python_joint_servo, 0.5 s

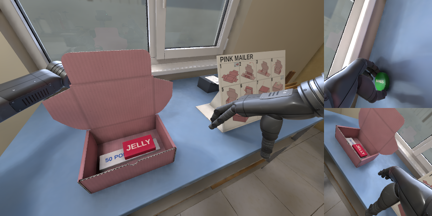R joints 105 60 -38 126 99 -96 27, 435 -203 142, 0 0 -100, 76 65 0, 96, tips 15 -12 123, 21 105 124, 4 106 126, -13 107 122, -27 102 104. L joints 119 36 -94 59 72 -59 5, 788 318 17, 10 33 -94, -95 30 0, 47, tips 15 -13 124, 21 -76 125, 4 -74 125, -12 -69 122, -27 -70 109. Torso joints 77. Base. Head -4 17. Camera 273 -7 359, 79 -7 -61, -7 -100 2
right.servo_j([1.827, 1.048, -0.661, 2.202, 1.729, -1.676, 0.463])
right.gripper.move(0.096)
right.move_thumb(0.015, -0.012, 0.123)
right.move_index(0.021, 0.105, 0.124)
right.move_middle(0.004, 0.106, 0.126)
right.move_ring(-0.013, 0.107, 0.122)
right.move_little(-0.027, 0.102, 0.104)
left.servo_j([2.079, 0.628, -1.645, 1.033, 1.264, -1.026, 0.085])
left.gripper.move(0.047)
left.move_thumb(0.015, -0.013, 0.124)
left.move_index(0.021, -0.076, 0.125)
left.move_middle(0.004, -0.074, 0.125)
left.move_ring(-0.012, -0.069, 0.122)
left.move_little(-0.027, -0.070, 0.109)
torso.move(0.077)
base.move(0.000, 0.000, 0.000)
head.move(-0.070, 0.291)

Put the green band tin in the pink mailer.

right.move_little(-0.028, 0.103, 0.103)
left.servo_j([2.168, 0.585, -1.583, 0.946, 1.310, -1.143, -0.010])
left.gripper.move(0.031)
left.move_thumb(0.016, -0.029, 0.122)
left.move_index(0.021, -0.064, 0.123)
left.move_middle(0.004, -0.069, 0.124)
left.move_ring(-0.012, -0.068, 0.122)
left.move_little(-0.027, -0.069, 0.109)
